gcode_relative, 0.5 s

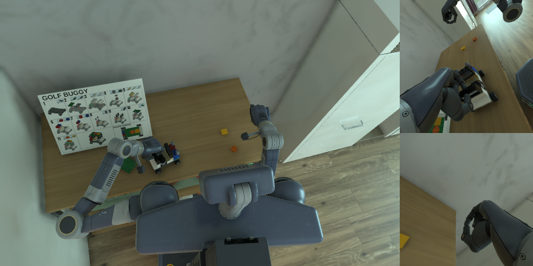R 521 -208 150, 50 0 -87, 86 9 50, 0, tips 17 40 106, 19 51 108, 7 44 67, -10 42 60, -22 40 55. L 346 238 92, 4 -5 -100, -49 87 -6, 3, tips 18 -34 105, 19 -58 106, 6 -45 63, -10 -43 56, -22 -42 51. Base. Camera -162 173 1268, 46 -11 -88, -6 -99 9

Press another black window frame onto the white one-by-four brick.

T2 G91 G1 X-0.4 Y0.4 Z-4.2 A2.7 B1.4 C0.0 S0.0
